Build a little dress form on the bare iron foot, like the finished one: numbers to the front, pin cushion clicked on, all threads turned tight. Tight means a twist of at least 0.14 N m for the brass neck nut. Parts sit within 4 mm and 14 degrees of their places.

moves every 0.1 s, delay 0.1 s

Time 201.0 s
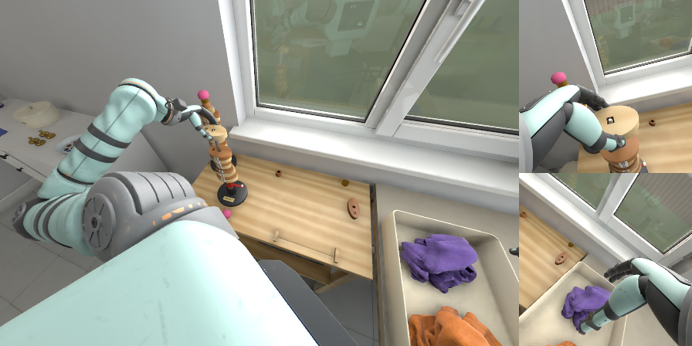C551 R617595261481598508535500594077t512495605i518584605m504584605e613561163 L461581358551586496492500400049t513490604i517430605m503428605e392578287 E551549

L499524499e508522490
L500529499e511527488
L500529499e512525488
L500523499e509519490
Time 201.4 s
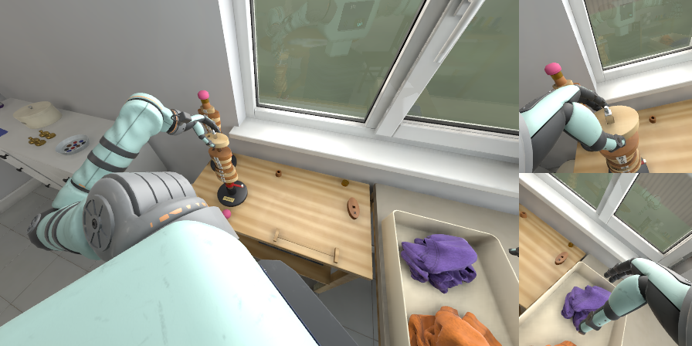C551 R617595262481598508535500594077t512495605i518584605m504584605e613561163 L461591358551586496492500400049t513490604i517430605m503428605e395586284 E551549

L499515499t500484498i500510499m500506499e506512493
L499507499t500495500i500503500m500502500
Lt500501500i500499500m500499500
Lt500501500i500499500m500499500
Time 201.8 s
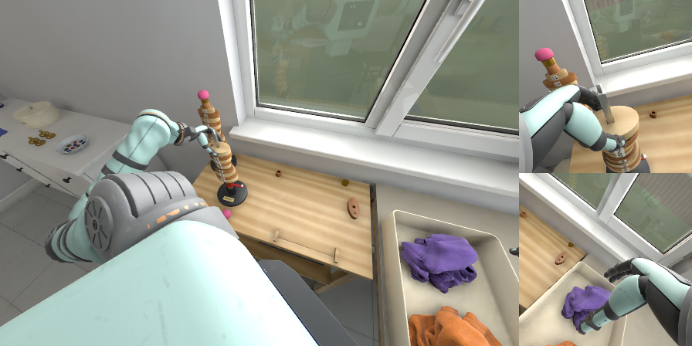C551 R617595261481598508535500594077t512495605i518584605m504584605e613561163 L461598357551586496492500400050t512491605i517429605m503428605e398592280 E551549

Lt500501500i500498500m500498500
Lt500502500i500498500m500498500
Lt500507500i500494500m500494500
Lt500511500i500490500m500490500
Lt500509500i500493500m500493500
Lm500498500
